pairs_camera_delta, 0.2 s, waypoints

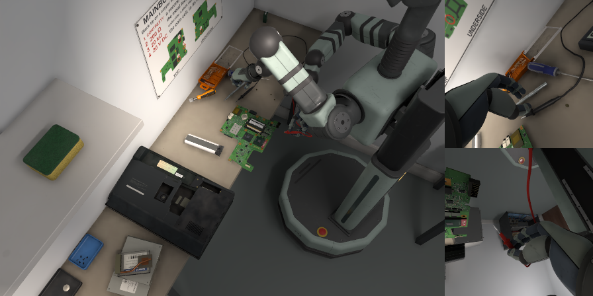R 249 -58 1327, -65 68 -35, 61 74 30, 5, tips 13 29 104, 20 46 105, 6 46 105, -8 36 47. L 77 -247 1469, 3 48 87, 85 44 -28, 20, tips 13 -23 104, 20 -56 105, 5 -56 105, -8 -34 56. Base. Camera 1971, -4 -49 -87

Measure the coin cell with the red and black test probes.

R: position x=+0 y=+0 z=+0 grip=-5 thumb thumb_x=+2 thumb_y=+12 thumb_z=-4 index index_x=-1 index_y=-6 index_z=-2 middle middle_x=-1 middle_y=-5 middle_z=-3 ring ring_x=+0 ring_y=+0 ring_z=+0 | L: position x=+1 y=+0 z=+1 rotation rx=+0.0 ry=+0.3 rz=+0.4 grip=-1 thumb thumb_x=+0 thumb_y=+0 thumb_z=+0 index index_x=+0 index_y=+0 index_z=+0 middle middle_x=+0 middle_y=+0 middle_z=+0 ring ring_x=+0 ring_y=+0 ring_z=+1 | base forward=+0 left=+0 turn_left=+0.0
